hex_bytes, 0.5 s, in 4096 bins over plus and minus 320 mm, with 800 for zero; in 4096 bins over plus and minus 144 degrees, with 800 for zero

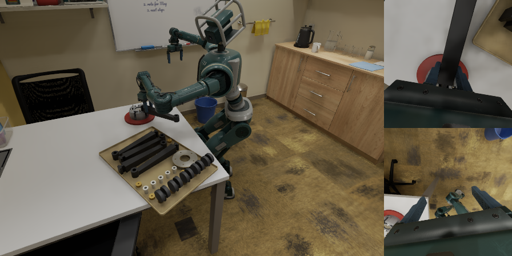R -138 501 1717, -1 100 0, 76 1 66, 110. L -276 643 1173, 2 100 0, -51 1 -86, 36. Base. Camera 733, 0 56 83, 100 1 0

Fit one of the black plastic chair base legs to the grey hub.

8008008008008008000007FE8028A0800800800DFC800800800
